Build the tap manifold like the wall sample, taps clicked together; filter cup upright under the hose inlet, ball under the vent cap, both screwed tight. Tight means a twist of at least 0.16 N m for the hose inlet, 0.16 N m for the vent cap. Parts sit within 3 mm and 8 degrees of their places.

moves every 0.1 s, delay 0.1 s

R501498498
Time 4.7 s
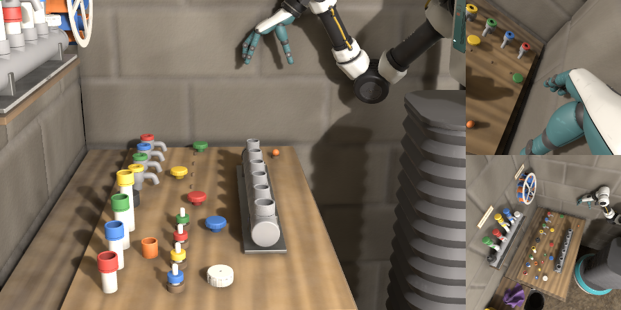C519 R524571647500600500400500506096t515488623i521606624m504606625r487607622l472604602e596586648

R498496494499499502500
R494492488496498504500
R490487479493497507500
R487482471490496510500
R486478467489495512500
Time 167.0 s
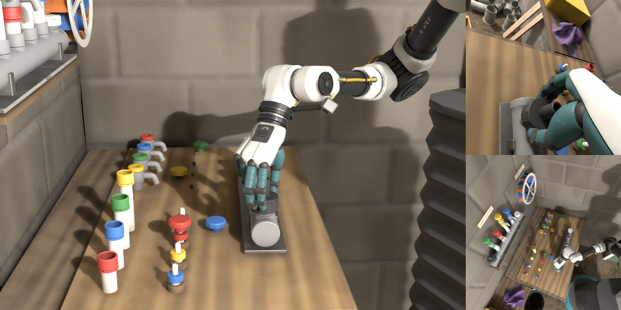C519 R515610503500600499448500415043t515516624i524573625m507574626r490543556l478542551e593565568

R501499501501517500500
R501499501501517500500
R501499501501517500500
R501499501501517500500
R501499501501513500500t506527494i498484496
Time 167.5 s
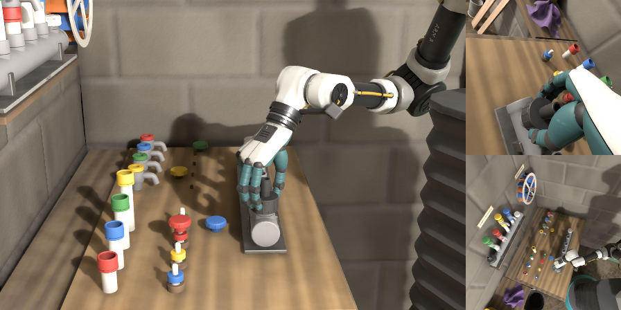C519 R515610503500600499423500436043t513516624i524573625m507575626r490543556l478542551e602573559

R501498501501509500500
R500499500500497500500t510527494m498482494
hold
hold
hold
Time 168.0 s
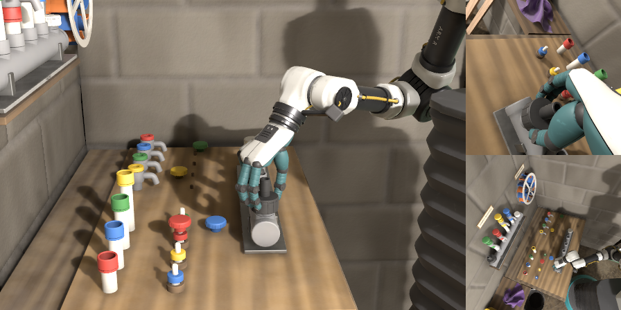C519 R515610503500600499421499438043t513516624i525572625m507575626r490543556l478542551e602573558

hold
R502499500501501500500t505515498i498491499m499490498
R502499500502501500500t501501500i500499500m500499500
Rt500498500i500502500m500502500
Rt500496500i500503500m500503500
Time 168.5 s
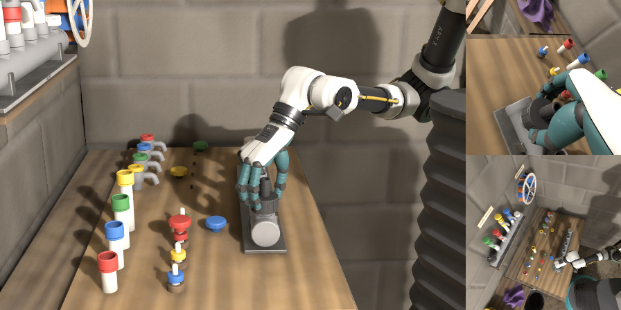C519 R515610503500600500421500439045t513515624i525574626m507576626r490543556l478542551e602574557

Rt501492499i500510499m500508499r500499502l500499501
Rt501493500i499513499m499510499r500498504l501498503
Rt501496500i499510499m499507499r500497505l501498505
Ri499503501m499502500r500499506
Rt501501500i499499500m500499500
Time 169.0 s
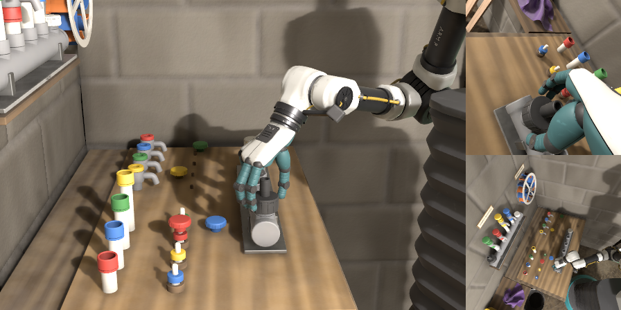C519 R516610504500600501421500439065t514507624i524587625m506587625r490540560l479539555e603574557

R500498499t501500500i499499500m500501500r500500504l500500502
R500497499m500501500r500500502
R500494499t500506500i500494500m500495500r500500502l500500503
R499486499m500495500
R496478500t500506500i500494500m500495500r500500501
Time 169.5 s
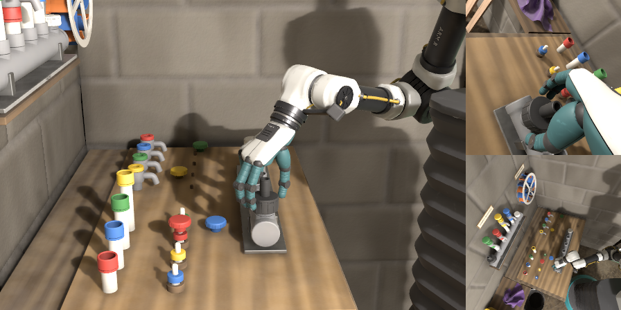C519 R516609504500600501421500439058t515510624i523583625m506584625r490540565l478539558e602573559

R480479505500503500500t500505500i500496500m500495500
R463486510500505500500t500502500i500499500m500498500
R451490510500506500500t500510499i500495500m500495499r500500499l501500499
R447491506500507500500t500504500i500498500m500497499r500499500l501500500
R447492501500507500500t501513498i500492499m500492498r500500498l500500498
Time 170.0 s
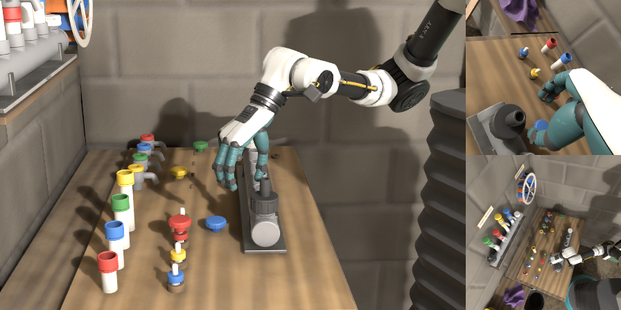C519 R500601508500600500417500445043t515519624i524577625m506578625r490540565l479539559e585570559

R448492497500507500500t500496501i500501500m500500501r500500501l500500501
R449493494501506501500m500502501
R448495492501506501500
R449497490501506501500
R450500489500506501500
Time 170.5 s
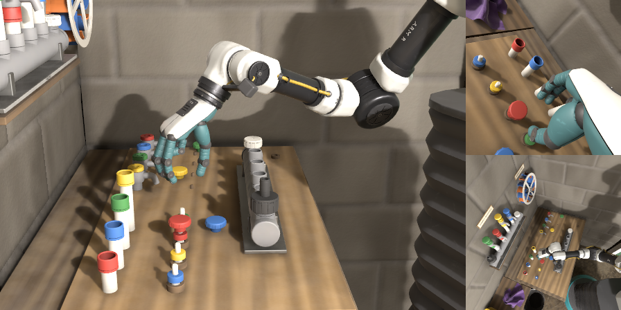C519 R475598506501600500411501454044t515517625i524577625m506577625r490540566l479539560e569572542

R451504489500506501500
R454507490501506501500
R463508493501505501500
R474507496
R488504498500502501500
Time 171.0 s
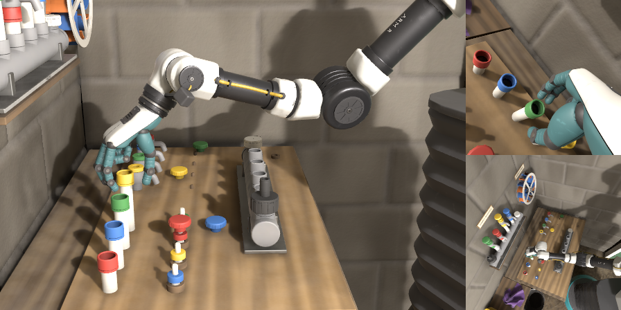C519 R451601501501600500407501463045t515517625i524577625m506577625r490540566l479539560e551565521

R497501499
hold
hold
R502503499
R502508499500500501500
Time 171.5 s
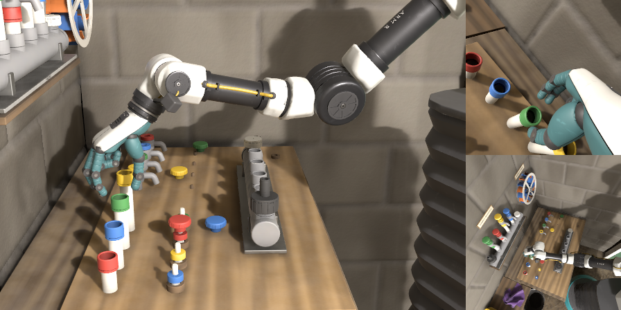C519 R447603501501600500407501464045t515517625i524577625m506577625r490540566l479539560e548563519

R502513500
R501512500t500507500i500495500m500494500
R501509500t500513500i500489500m500488500
R501504499t500513500i500489500m500488500
Rt500512500i500488500m500488500
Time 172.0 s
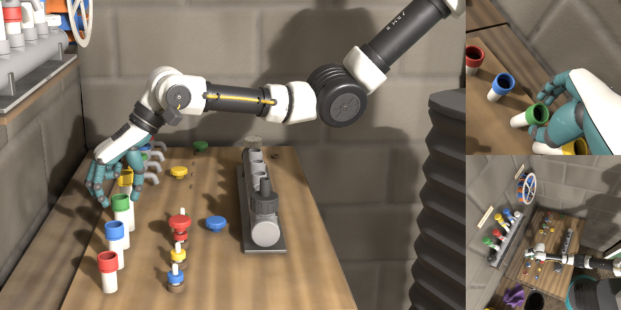C519 R447609501500600500407500464029t515525625i524570625m506569625r490540566l479539560e549564518

Rt500504499i500499500m500499500
R502499500t501513496i499497499m500496498r500500498l500500498
Rt502522493i499494498m500493496r500500497
Rt502523492i499491497m500490495l501500497
Rt502523493i498488497m499487496r500500497
